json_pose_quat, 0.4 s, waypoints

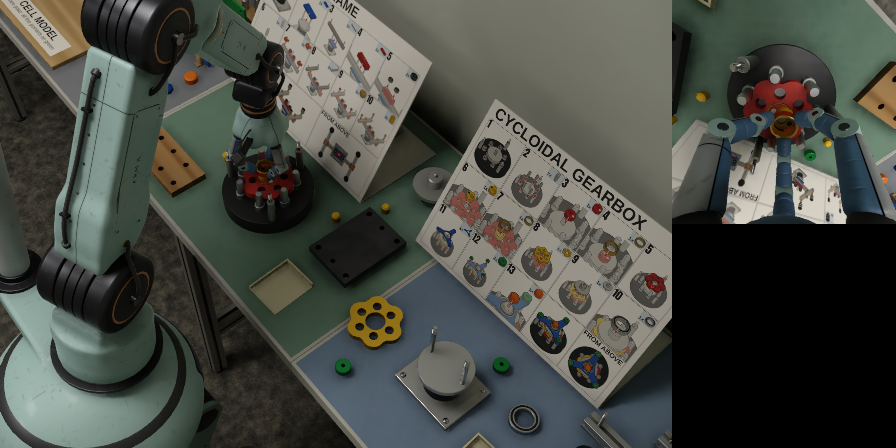R 350 151 88, 0 0 -100, -3 100 0, 28, tips 0 -21 146, 19 11 146, -19 11 146. Base. Camera -164 -708 1265, 37 46 -81, 78 -62 0
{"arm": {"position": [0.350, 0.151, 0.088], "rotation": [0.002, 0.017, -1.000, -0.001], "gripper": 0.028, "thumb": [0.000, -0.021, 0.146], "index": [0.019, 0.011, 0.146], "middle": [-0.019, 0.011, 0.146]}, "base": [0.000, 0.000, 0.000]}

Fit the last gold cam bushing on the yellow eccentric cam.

{"arm": {"position": [0.350, 0.150, 0.073], "gripper": 0.013, "thumb": [0.000, -0.010, 0.142], "index": [0.007, 0.004, 0.140], "middle": [-0.007, 0.001, 0.140]}}
